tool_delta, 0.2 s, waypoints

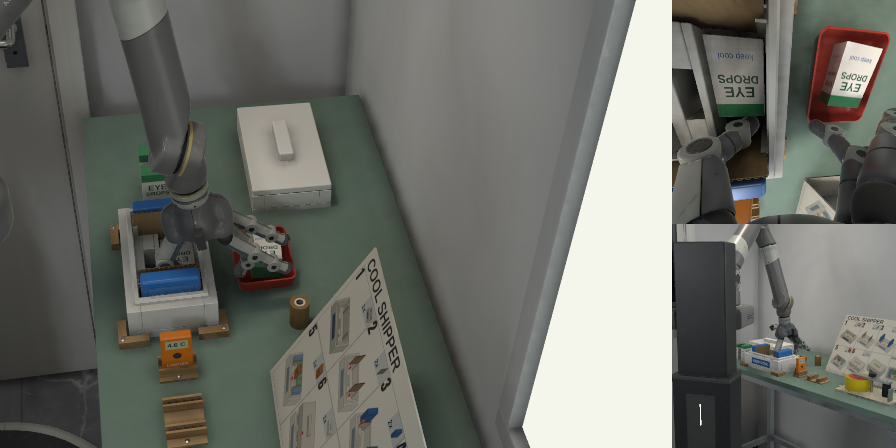R -144 1340 1283, 15 99 3, 97 -16 19, 68, tips 0 -47 176, 30 125 157, 0 45 178, -30 119 162. Base. Camera 1394, 3 69 72, 100 -4 0

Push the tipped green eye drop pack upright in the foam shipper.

R503500500500500500499t500501500i500499500m500500500r500506494 B500500500
